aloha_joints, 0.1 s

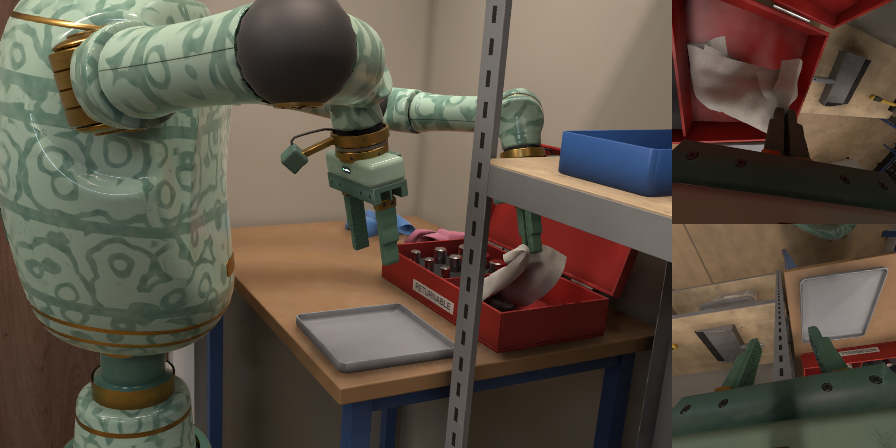R joints 110 50 -103 138 -122 90 -148, 355 -157 196, 18 10 -98, -50 87 0, 60. L joints 82 19 -74 63 -125 90 42, 614 82 141, 14 -31 -94, 44 -83 34, 3. Torso joints 370. Base. Camera 316 -1037 449, -1 97 -25, 100 2 5
[1.426, 0.335, -1.292, 1.104, -2.182, 1.578, 0.730, 0.03, 1.914, 0.868, -1.798, 2.408, -2.137, 1.573, -2.579, 0.54, 0.370, 0.000, 0.000, 0.000]

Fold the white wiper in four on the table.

[1.391, 0.294, -1.275, 1.055, -2.182, 1.512, 0.725, 0.00, 1.913, 0.869, -1.798, 2.407, -2.137, 1.572, -2.580, 0.54, 0.370, 0.000, 0.000, 0.000]
